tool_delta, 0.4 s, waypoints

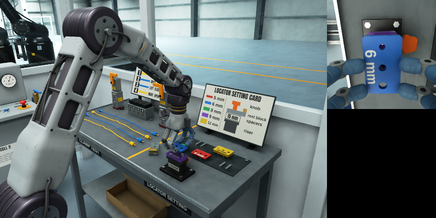R 44 475 862, 0 100 0, 71 0 70, 39, tips 18 -26 132, 18 29 131, -18 29 131, -18 -26 131. Base. Camera 588, -1 34 94, 100 3 0

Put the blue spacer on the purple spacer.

R500500521500500500485t500514493i500481492m500480491r500515493 B500500500
